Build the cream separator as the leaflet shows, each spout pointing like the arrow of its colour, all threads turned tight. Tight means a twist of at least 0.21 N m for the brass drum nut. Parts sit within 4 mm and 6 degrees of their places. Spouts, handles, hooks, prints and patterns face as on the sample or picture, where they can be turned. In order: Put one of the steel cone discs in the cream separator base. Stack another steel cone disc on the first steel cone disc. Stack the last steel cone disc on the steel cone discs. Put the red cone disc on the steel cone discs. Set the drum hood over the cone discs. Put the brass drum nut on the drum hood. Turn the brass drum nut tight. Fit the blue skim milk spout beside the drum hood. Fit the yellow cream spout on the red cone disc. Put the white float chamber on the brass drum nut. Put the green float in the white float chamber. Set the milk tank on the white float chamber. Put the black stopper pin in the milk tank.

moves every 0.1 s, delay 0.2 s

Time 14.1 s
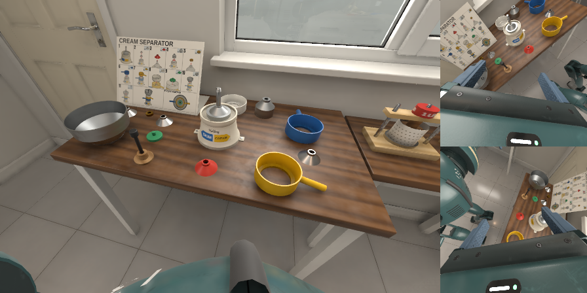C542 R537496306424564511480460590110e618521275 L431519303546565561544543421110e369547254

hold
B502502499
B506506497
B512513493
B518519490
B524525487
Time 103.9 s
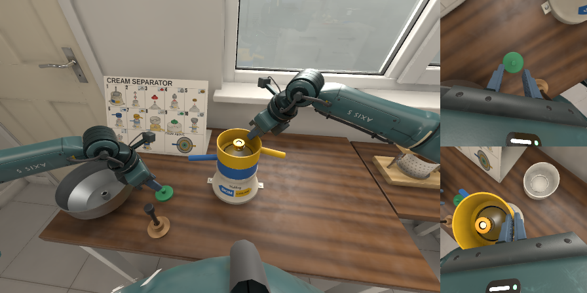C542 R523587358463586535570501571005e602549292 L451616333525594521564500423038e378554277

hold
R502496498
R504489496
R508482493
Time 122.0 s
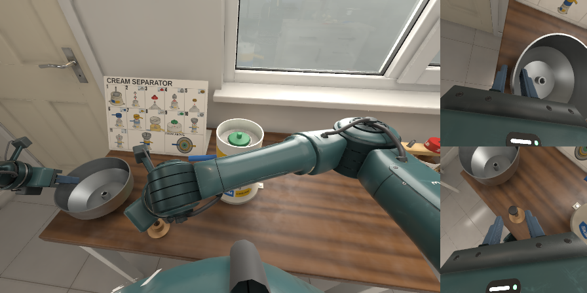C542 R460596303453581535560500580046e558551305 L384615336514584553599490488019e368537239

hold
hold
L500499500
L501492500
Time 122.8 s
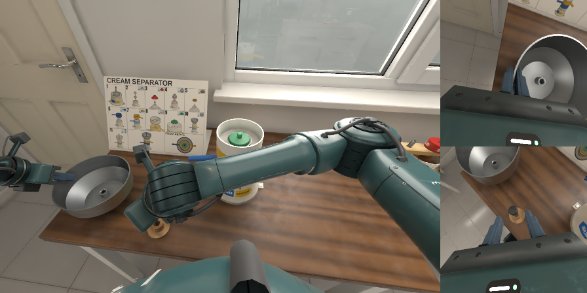C542 R460596303453581535560500580046e558551305 L387609336514584553599491488006e368536238

L539461512
L541463512500501499500
L543463513501501498500
L542463512501502498500
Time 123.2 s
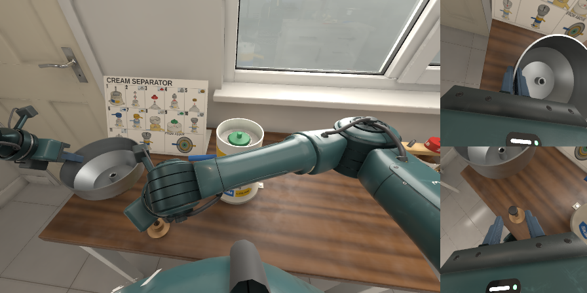C542 R460595303453581535560500580046e558551305 L402592341514584552599491487006e368538243

L541463511500502499500
L541462511500502499500
L541462510
L540461510500502499500
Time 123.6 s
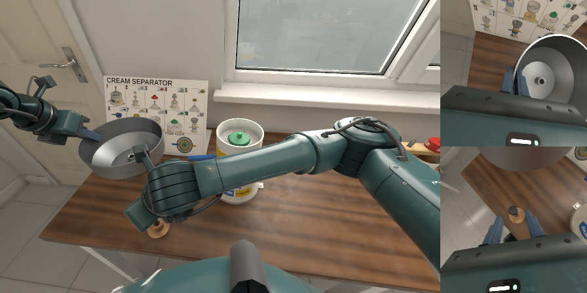C542 R460595303453581535560500580046e558551305 L419576346516584552598491484006e369540256

Re500500500 L540460509e514495541
L542462509500502499500
L544464508
L547470506500502498500
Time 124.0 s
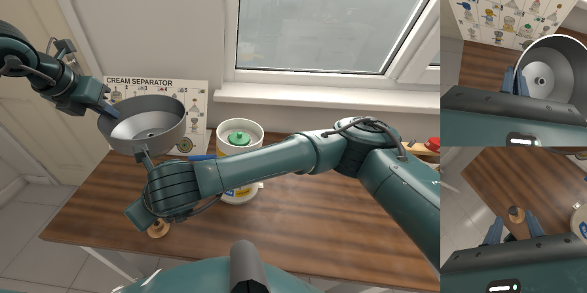C542 R460595303453581535560500580046e558551305 L436560350517584552598491482006e375539274

L550475505
L552481505500502499500
L554486504
L556493502e535487532
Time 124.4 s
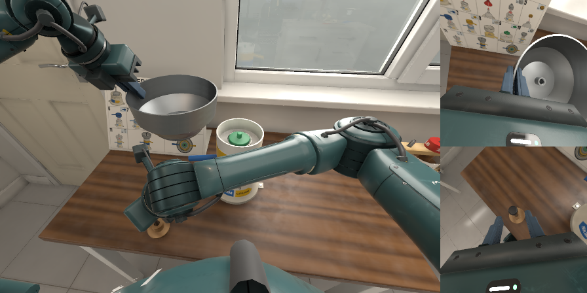C542 R460595303453581535560500580046e558551305 L457549353518584551598491480006e387535292

L556498501501502499500e535490528
L554503500
L550507500
L537510500
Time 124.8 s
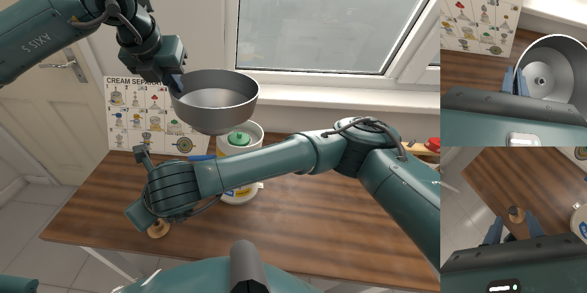C542 R460596303453581535560500580046e558551305 L480549354519584551597492478006e403530305

L522510500500501498500
L509506500
L502501499
hold
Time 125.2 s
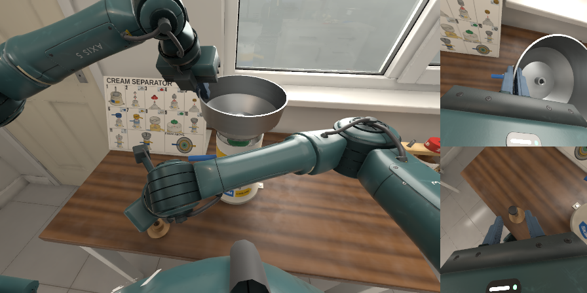C542 R460596303453581535560500580046e558551305 L491553354520584551597491477006e411531310

hold
hold
hold
R497506502 L500502501499500498500
R493513504 L500505501498500497500
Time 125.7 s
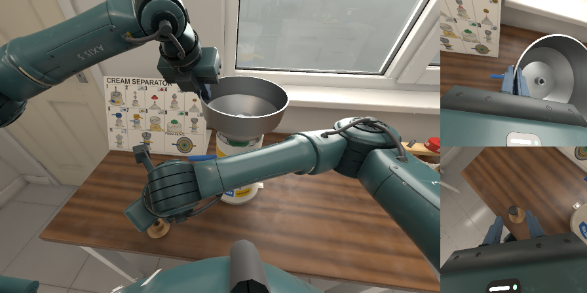C542 R460596303453581535560500580046e558551305 L491553354520584551597491477006e411531310

R489520506 L500507501
R487523507501499500500 L500508500
R489519506 L501509499
R493513504500500500500 L500509499
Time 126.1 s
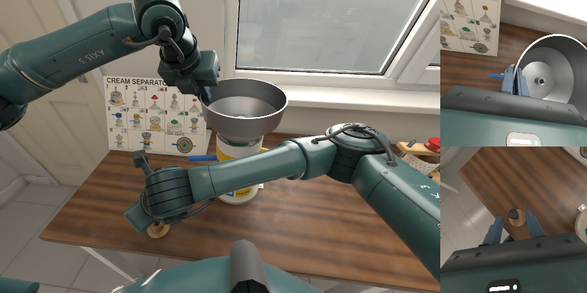C542 R456603306453581535560500580046e555555304 L491556354521584550597489478006e410533310

R497506503
L500501500
hold
R500500499500500500460
